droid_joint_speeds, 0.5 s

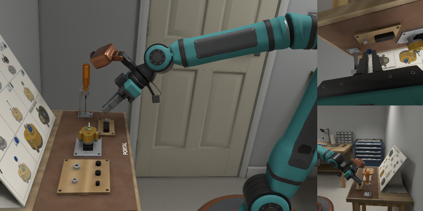R joints 18 -15 125 20 31 -28, 612 -135 58, 67 -3 -74, 5 100 0, 11. Camera 691 760 433, -24 -90 -36, -97 22 11

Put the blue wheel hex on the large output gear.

[-0.45, 0.05, -0.14, -0.57, 0.01, 0.82, 1.00]
